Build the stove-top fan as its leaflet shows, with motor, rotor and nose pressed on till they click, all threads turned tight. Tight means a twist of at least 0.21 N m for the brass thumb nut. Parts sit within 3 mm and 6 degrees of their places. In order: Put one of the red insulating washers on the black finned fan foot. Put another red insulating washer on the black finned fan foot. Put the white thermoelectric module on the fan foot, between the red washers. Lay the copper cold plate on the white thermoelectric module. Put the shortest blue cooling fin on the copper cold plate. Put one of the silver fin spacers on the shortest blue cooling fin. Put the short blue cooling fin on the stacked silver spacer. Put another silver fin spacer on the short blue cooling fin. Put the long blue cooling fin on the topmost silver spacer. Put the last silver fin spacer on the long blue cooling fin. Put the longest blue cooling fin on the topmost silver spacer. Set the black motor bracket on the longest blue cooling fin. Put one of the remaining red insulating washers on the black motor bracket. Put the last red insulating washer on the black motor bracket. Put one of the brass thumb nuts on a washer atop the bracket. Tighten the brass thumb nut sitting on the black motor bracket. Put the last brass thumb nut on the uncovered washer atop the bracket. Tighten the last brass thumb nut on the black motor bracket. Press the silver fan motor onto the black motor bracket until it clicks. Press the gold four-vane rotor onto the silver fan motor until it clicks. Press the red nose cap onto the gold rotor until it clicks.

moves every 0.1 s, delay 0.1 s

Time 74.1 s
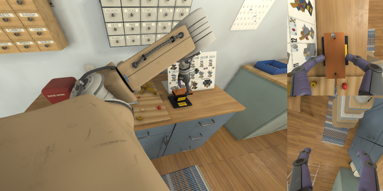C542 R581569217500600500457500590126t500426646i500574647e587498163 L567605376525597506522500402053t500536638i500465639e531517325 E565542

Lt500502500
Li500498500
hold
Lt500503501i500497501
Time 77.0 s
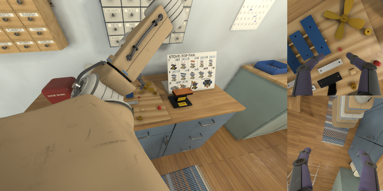C542 R582569217500600500457500590126t500426646i500574647e587498163 L485606385502598520597503476058t500538646i500463647e512506340 E565542

L439509518503479499500
L445513516503480499500e461509524
L462516512503485499500
L481515508502490499500i500499500
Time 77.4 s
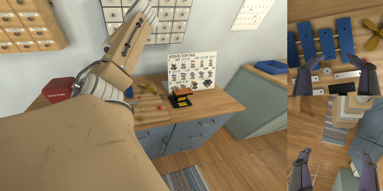C542 R582569217500600500457500590126t500426646i500574647e587498163 L455610394496597524599502511056t500537646i500464647e495510353 E565542

L493508503501495500500
hold
hold
L500501499500500500500
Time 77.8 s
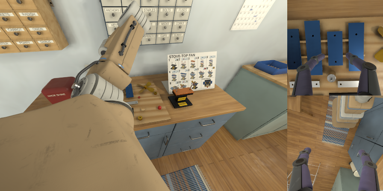C542 R582569217500600500457500591126t500426646i500574647e587498163 L451614397495597525598500520057t500537646i500464647e491513356 E565542

L499501499
hold
hold
hold
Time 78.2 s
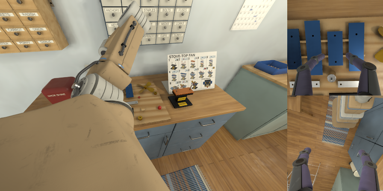C542 R582569217500600500457500590126t500426646i500574647e587498163 L450614397494597525598500520057t500537646i500464647e490513356 E565542

hold
hold
L500500499
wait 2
L500500498
hold
L500502499
L499509503
L497517506
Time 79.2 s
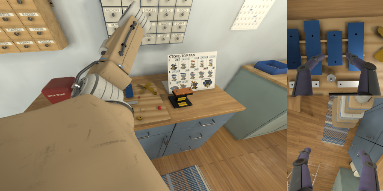C542 R582569217500600500457500590126t500426646i500574647e587498163 L451615397494597525598500520057t500537646i500464647e491513356 E565542

L497521505
L499520503501501499500
L500516501
L499511500501500500500
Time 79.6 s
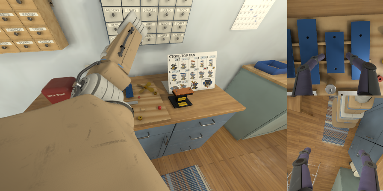C542 R582569217500600500457500590126t500426646i500574647e587498163 L450623399495597525598500519057t500537646i500464647e488519359 E565542

hold
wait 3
L500501499
hold
hold
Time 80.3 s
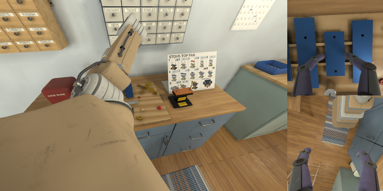C542 R582569217500600500457500590126t500426646i500574647e587498163 L450625400495596526598500520057t500537646i500464647e488521360 E565542

hold
Lt500495500i500505500
hold
Lt500495500i500505500
Lt500495500i500501500
Lt500497499i500504499
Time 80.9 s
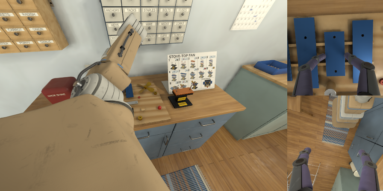C542 R582569217500600500457500590126t500426646i500574647e587498163 L450625400495596526598500520049t500533646i500467647e488521360 E565542

Lt500495498i500509498
Lt500496499
Lt500494499i500509498
L500498499t500494500i500509499
L500493499t500495499i500509498
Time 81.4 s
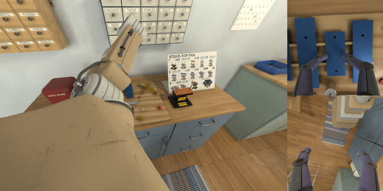C542 R582569217500600500457500590126t500426646i500574647e587498163 L450625400495596526598500520038t500527645i500473645e488521360 E565542

L501487498499502500500t500493498i500510498
L503482497497505500500i500511497
L514478496494511501500t500492498i500513497
L532473493491520501500t500491497i500514496
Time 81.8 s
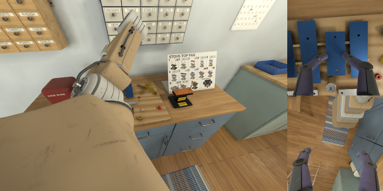C542 R582569217500600500457500590126t500426646i500574647e587498163 L451620399496597524599500516037t500527645i500473646e489518358 E565542

L547472489491527501500t500490497i500515496e526479481
L556475487492530501500t500489497i500517495
L562477485493531500500
L562479485494529498500t500487496i500519494
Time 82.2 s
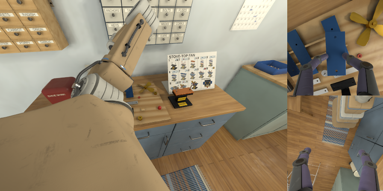C542 R582569217500600500457500590126t500426646i500574647e588498163 L470608395500599513598502479037t500527645i500474646e500511351 E565542

L561480485496527497500t500486496i500520493
L561480486498525497500i500521493
L563480486499524496500e517487475
L563480485500522495500e513487476
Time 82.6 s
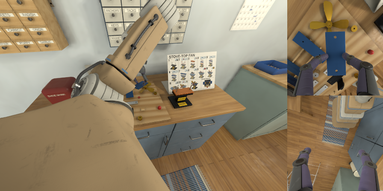C542 R582569217500600500457500590126t500426646i500574647e587498163 L497599390507600506581498442037t500527645i500474646e512506340 E565542

L563480485502521495500t500488497i500518495e512490477
L561481486503519495500t500490497i500515495e511492479
L561481486504518494500t500491498i500513497
L562481486505517494500t500490497i500515495
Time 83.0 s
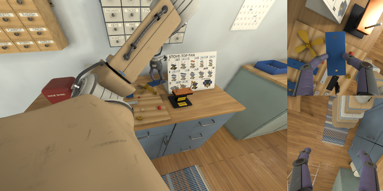C542 R582569217500600500457500590126t500426646i500574647e587498163 L524590384514599504559495419037t500528646i500474646e518502329 E565542

L561482486505516494500t500491497i500513496
L562484487506516494500t500490497i500515495
L556490488505515496500t500488496i500518494
L544500490503513498500t500486496i500520493
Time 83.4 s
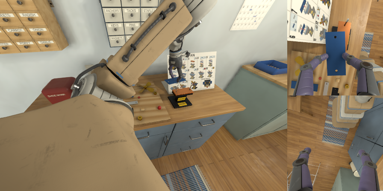C542 R582569217500600500457500590126t500426646i500574647e587498163 L552583379523597507536498407037t500527645i500473646e523501322 E565542

L529508494501509499500t500485496i500522493
L511511498500504499500
L501509499
hold
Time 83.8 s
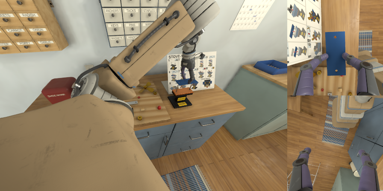C542 R581569217500600500457500590126t500426646i500574647e587498163 L566584376525597506523500403037t500527646i500473646e525506322 E565542

hold
L499500499t500488496i500518494
Lt500493498i500511497
Lt500495499i500508498
hold
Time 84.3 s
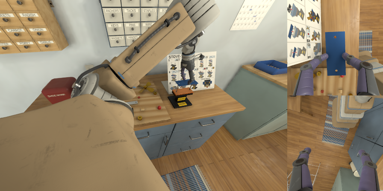C542 R582569217500600500457500590126t500426646i500574647e587498163 L566585376526596506523500403037t500527646i500473646e526506322 E565542

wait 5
L498502499
L497504500
L497505500
L497506500
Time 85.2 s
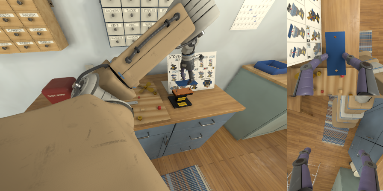C542 R582569217500600500457500590126t500426646i500574647e587498163 L566586376526596506523500403037t500527646i500473646e526507323 E565542

L498506500
L498505499
L499503499
L499502499
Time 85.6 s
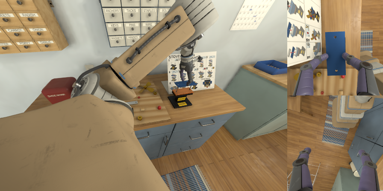C542 R582569217500600500457500590126t500426646i500574647e587498163 L565588377526596506523500403037t500527646i500473646e526508323 E565542

L498502498
hold
L499501498
L499502497500501500500
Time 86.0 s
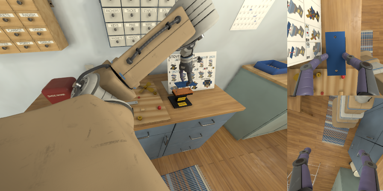C542 R581569217500600500457500590126t500426646i500574647e587498163 L565589377526596506523500403037t500527646i500473646e526508323 E565542

L500502498
L500502499
L500501500500499500500
L499501500
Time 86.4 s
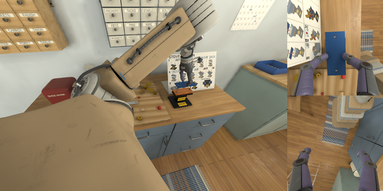C542 R581569217500600500457500590126t500426646i500574647e587498163 L565589377526596506522500402037t500527646i500473646e527508323 E565542

L498501499500500500500
L497502499500501500500
L498503499
L499503498
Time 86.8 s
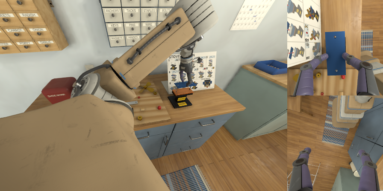C542 R582569217500600500457500590126t500426646i500574647e587498163 L565590377526597506522500402037t500527646i500473646e527509323 E565542

hold
L499501498
hold
hold
L499506499e498500502
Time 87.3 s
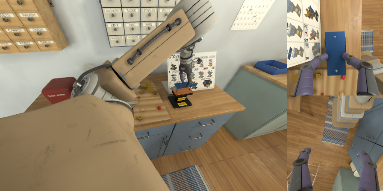C542 R582569217500600500457500590126t500426646i500574647e587498163 L565591377526597506522500402037t500527646i500473646e527509323 E565542

L499513499
L499518498
L499520499
L499518499
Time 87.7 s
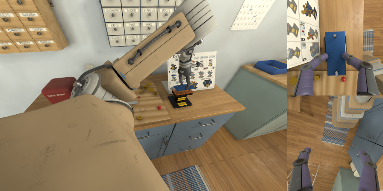C542 R582569217500600500457500590126t500426646i500574647e587498163 L565596377525597506522500402037t500527646i500473646e528511324 E565542

L498516499
L498512498
L499507498
L499503499
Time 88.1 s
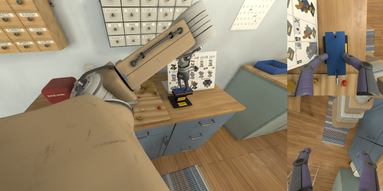C542 R581569217500600500457500590126t500426646i500574647e587498163 L565603377526597506522500402037t500527646i500473646e529515325 E565542

L499501499
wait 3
Lt500496499i500507498
L499500498t500501499i500501499
L499498498t500506500i500495500
L499496499500499500500t500507500i500492500
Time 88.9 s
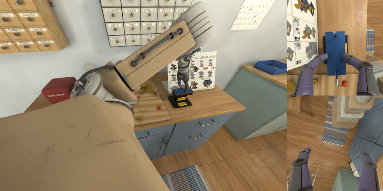C542 R582569217500600500457500590126t500426646i500574647e587498163 L565603377526597506522500402038t500528645i500474646e530515325 E565542

L499491499500497500500i500492501
L497486499499494501500
L492479499497486502500i500498500
L487475500495476502500
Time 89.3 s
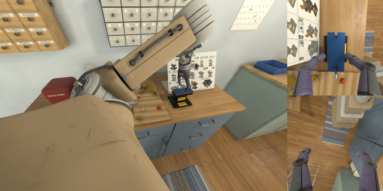C542 R581569217500600500457500590126t500426646i500574647e587498163 L564598377524597506529499404052t500535646i500466647e529513324 E565542

L479477501494469503500
L472482502494465503500e486480500
L468486503494464503500e486481500
L465490503494463503500e487484500
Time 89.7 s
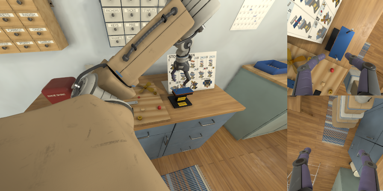C542 R581569217500600500457500590126t500426646i500574647e587498163 L555588378517598508570493429052t500535646i500466646e524504322 E565542

L464494502495463503500e488486500
L463496501496463504500
L462498500496463504500
L462500499497464503500
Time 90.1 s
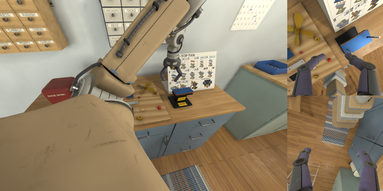C542 R582569217500600500457500590126t500426646i500574647e587498163 L539586379509599508597493478052t500535646i500466646e519498321 E565542

L461503498498463504500
L461506497498464504500
L460508496499464504500
L459511495499463505500
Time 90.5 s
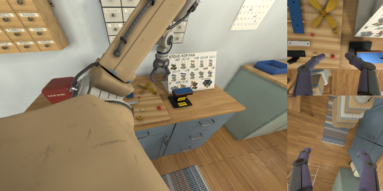C542 R582569217500600500457500590126t500426646i500574647e587498163 L522587379500600506594498533052t500535646i500466646e516495321 E565542

L457515493500463506500e496499504
L456519491501463506500
L455523490502463506500
L455526488502464507500
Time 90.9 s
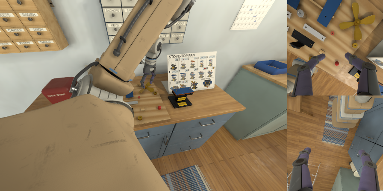C542 R582569217500600500457500590126t500426646i500574647e587498163 L503594376490599504562503578052t500535646i500466646e515494323 E565542

L456530487502464507500
L457532487503464507500
L463531489504466507500e498515520
L470529490504469506500
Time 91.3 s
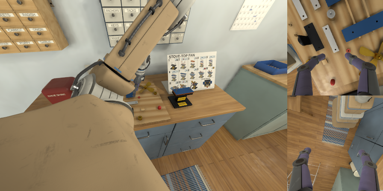C542 R582569217500600500457500590126t500426646i500574647e587498163 L484607371479598499511504599052t500535646i500466646e515500331 E565542

L482521493503477504500
L491513496502486502500
L497507498501493501500
hold
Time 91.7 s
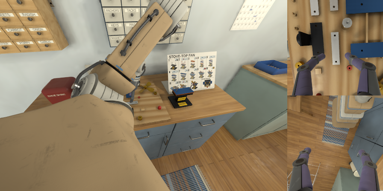C542 R582569217500600500457500590126t500426646i500574647e587498163 L477615368475597495481500598052t500535646i500466646e514506338 E565542

hold
L499500499
hold
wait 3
L498505498t500495500i500506500
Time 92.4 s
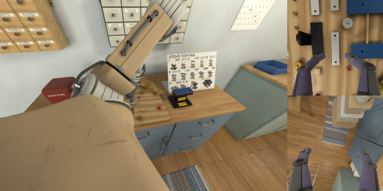C542 R582569217500600500457500590126t500426646i500574647e587498163 L477615369475597495480500598052t500535646i500466646e514506338 E565542

L496509498t500489500i500512500
L495511499500501500500t500498500i500501500
L495511499t500495499i500508498
L497510498t500496500i500504500
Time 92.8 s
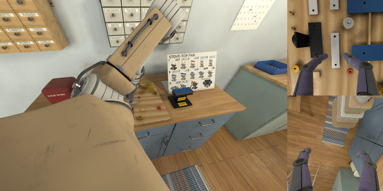C542 R582569217500600500457500590126t500426646i500574647e587498163 L475619369475597495481500598040t500529646i500472646e514509340 E565542

L498510498t500496500i500504500
L498510498t500499501i500500501
L498510498t500495499i500509498
L498508499t500498500i500502500
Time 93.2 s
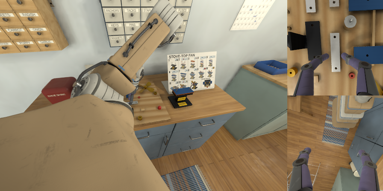C542 R582569217500600500457500590126t500426646i500574647e587498163 L474623368475597495481500598032t500525646i500476646e514512342 E565542

L499505499t500494498i500508498
L499504499t500501501i500497501
L499504499t500502501
hold
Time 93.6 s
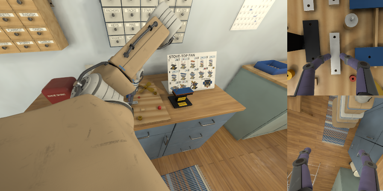C542 R582569217500600500457500590126t500426646i500574647e587498163 L474625368475597495481500598022t500520645i500482645e514514344 E565542

hold
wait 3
Lt500495500i500504500
hold
Lt500495500i500504500
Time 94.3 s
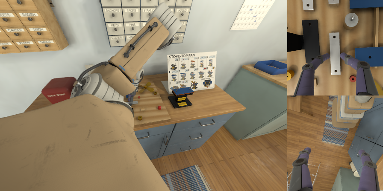C542 R582569217500600500457500590126t500426646i500574647e587498163 L474626368475597495481500598025t500520646i500479646e514515344 E565542

Lt500495500i500504500
Lt500498500i500504500
Lt500501500i500504500
Lt500495498i500507498
Lt500488496i500514495
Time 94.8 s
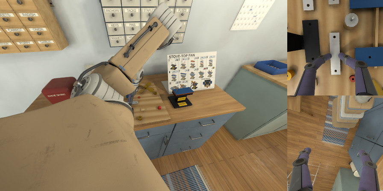C542 R582569217500600500457500590126t500426646i500574647e587498163 L474625368475597495481500598017t500517646i500483647e514514344 E565542

Lt500484494i500520491
Lt500485494i500521490
L499502499
hold
L499499499
L499494499
L500488499499502500500t500488495i500518492
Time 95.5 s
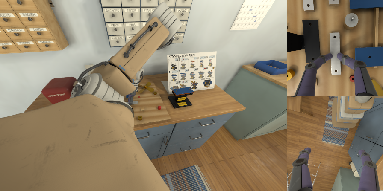C542 R582569217500600500457500590126t500426646i500574647e587498164 L474625368475597495481500598011t500513645i500485646e514514344 E565542

L501484498497506500500t500493497i500511496
L506477497495513499500t500494497i500510496
L512470496492523497500t500492497i500512495e500476481
L517466495491531495500t500490496i500515494e500473477
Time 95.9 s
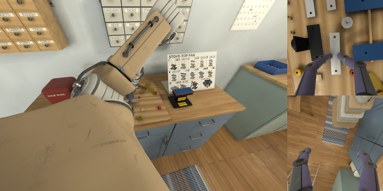C542 R582569217500600500457500590126t500426646i500574647e587498163 L476618368475597494492504600011t500513645i500485646e514509340 E565542

L522465495492535493500t500489495i500517493e500473473
L526466495493537491500t500487494i500519491
L527468495495537491500t500485493i500521490
L528470496496537491500
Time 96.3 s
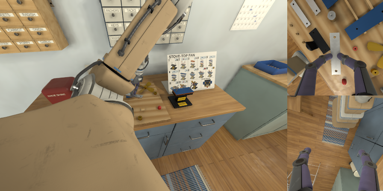C542 R582569217500600500457500590126t500426646i500574647e587498163 L485602367481598494542514590011t500513646i500486646e514498329 E565542

L531473497497538492500
L534476498498538492500
L537478499499538492500e496488483
L538481501500537492500
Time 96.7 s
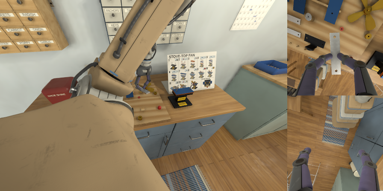C542 R582569217500600500457500590126t500426646i500574647e587498164 L499590366491600497585509551011t500513646i500485646e515491318 E565542

L540484503501537492500
L543486504502537492500
L545488504503537492500
L549491506505538493500
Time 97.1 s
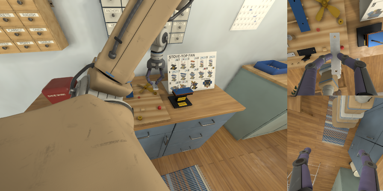C542 R582569217500600500457500590126t500426646i500574647e587498164 L515583367500600500600500504011t500513646i500485646e514489314 E565542

L550494507506537493500
L553496508507538493500e505508507
L553498509508537493500e506510510
L552500510509537494500e509514513
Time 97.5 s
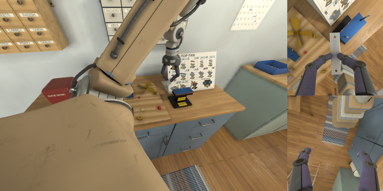C542 R582569217500600500457500590126t500426646i500574647e587498163 L540579371512599505581493442011t500513646i500485646e517492315 E565542

L549503510509536495500
L540506507508533496500
L527509505506528497500
L514509503503519498500
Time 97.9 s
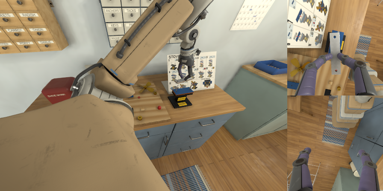C542 R582569217500600500457500590126t500426646i500574647e587498163 L562580375522597507539498408011t500513646i500485646e522499320 E565542

L504509501501508499500
L499508499501502499500
hold
L499501499500500499500
